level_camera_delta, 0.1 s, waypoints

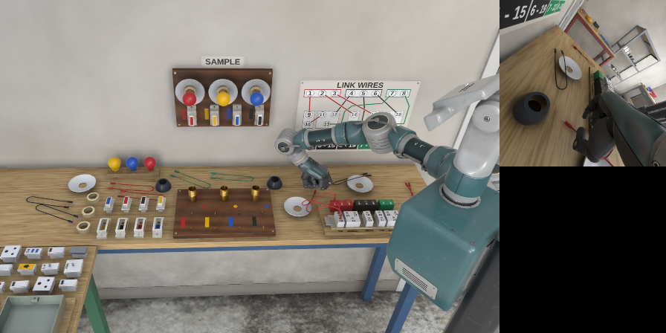R 273 1038 1169, 7 98 -16, 98 -10 -19, 8, tips 18 30 107, 18 64 108, 6 44 74, -10 40 66, -21 39 60. Base. Camera 1916, 2 63 78, 100 -3 0

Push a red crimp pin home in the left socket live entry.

R498522508525501495501i499500500m500500500l500500500 B500500500
